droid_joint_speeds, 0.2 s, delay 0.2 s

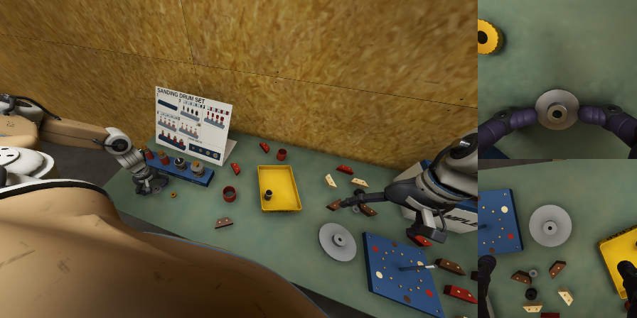R joints 107 28 -99 112 -84 13 83, 356 -201 262, 0 0 -100, 0 100 0, 126, tips 0 -74 146, 0 74 147. L joints 62 80 -113 96 -40 -9 74, 209 528 1, 0 0 -100, -87 49 0, 38, tips 0 28 130, 0 -27 130. Torso joints 645. Base. Head 28 51. Camera 82 38 658, 55 29 -78, 47 -88 0

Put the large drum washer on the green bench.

[0.00, 0.00, 0.00, 0.00, 0.00, 0.00, 0.00, 0.00, 0.000, 0.000, 0.000, 0.000, 0.000, 0.000, 0.00, 0.00, 0.00, 0.00, 0.00, 0.00, 0.00, 0.62, 0.000, 0.016, -0.001, 0.000, -0.018, 0.000, 0.000, 0.000, 0.000, 0.00, 0.00, 0.00]
